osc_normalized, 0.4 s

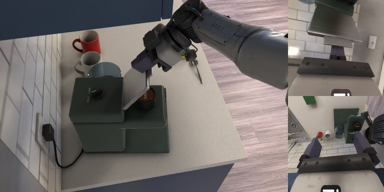R 472 -212 1444, 0 0 -100, 0 100 0, 94. L 616 -57 1277, 73 -1 -68, 1 100 0, 0. Camera 683 412 1791, -9 -59 -80, -98 17 -1

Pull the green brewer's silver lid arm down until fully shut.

[0.000, 0.000, 0.000, 0.000, 0.000, 0.000, -1.00, -0.224, 0.036, -0.252, 0.004, 0.209, -0.001, 1.00]
